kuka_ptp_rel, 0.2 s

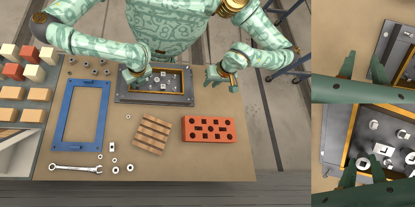R joints 99 29 -93 118 -127 107 19, 404 -88 79, 0 0 -100, -61 80 0, 27. L joints 69 62 -53 139 136 -134 -52, 357 242 109, 1 0 -100, 12 -99 0, 31. Torso joints 280. Base. Camera 697 -24 691, -33 5 -94, -15 98 10

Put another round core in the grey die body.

R: PTP_REL {A1 -0.86, A2 -0.02, A3 -0.61, A4 -0.12, A5 -0.80, A6 -0.75, A7 0.33}
R: GRIP(19.0)
L: PTP_REL {A1 -0.01, A2 0.04, A3 0.02, A4 0.07, A5 0.00, A6 0.02, A7 0.01}
